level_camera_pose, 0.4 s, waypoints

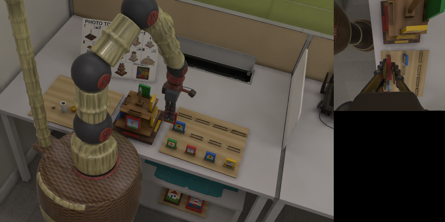R 133 1239 1137, 1 100 -1, 31 0 95, 11. Base. Camera 1454, 7 73 68, 100 -9 0
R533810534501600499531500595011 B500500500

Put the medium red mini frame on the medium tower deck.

R497802549499600499530501595000
